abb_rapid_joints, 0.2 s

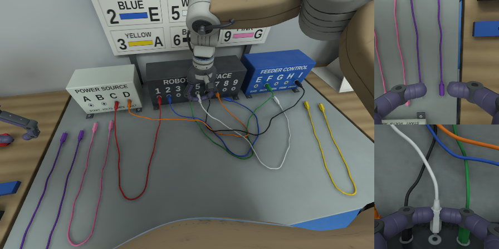R joints 120 -2 -127 66 -65 38 68, 484 -127 40, 0 -1 -100, 0 100 -1, 5, tips 0 -11 130, 0 10 131. L joints 149 45 -128 117 -78 34 62, 345 341 125, 0 0 -100, 0 100 0, 23, tips 0 20 131, 0 -19 131. Torso joints 374. Base. Camera 108 -12 414, 59 -11 -80, -18 -98 0
T_ROB_R: MoveAbsJ [119.9,-1.8,-127.2,66.1,-65.3,38.5,67.9], vmax, fine, tool0;
T_ROB_R: g_MoveTo 5.2;
T_ROB_R: Set_thumb [0.0,-11.3,129.6];
T_ROB_R: Set_index [0.0,10.5,130.6];
T_ROB_L: MoveAbsJ [148.9,45.3,-128.0,116.9,-78.5,34.1,62.2], vmax, fine, tool0;
T_ROB_L: g_MoveTo 22.7;
T_ROB_L: Set_thumb [0.0,20.1,130.5];
T_ROB_L: Set_index [0.0,-19.2,131.2];
Set_torso [374.3];
Set_base [0.0,0.0,0.0];

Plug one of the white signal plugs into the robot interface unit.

T_ROB_R: MoveAbsJ [119.3,-3.7,-129.3,61.9,-65.0,40.7,65.9], vmax, fine, tool0;
T_ROB_R: g_MoveTo 0.0;
T_ROB_R: Set_thumb [0.0,6.6,116.6];
T_ROB_R: Set_index [0.0,-16.5,109.5];
T_ROB_L: MoveAbsJ [148.8,45.2,-128.0,116.7,-78.4,34.1,62.1], vmax, fine, tool0;
T_ROB_L: Set_thumb [0.0,20.7,130.5];
T_ROB_L: Set_index [0.0,-19.0,131.1];
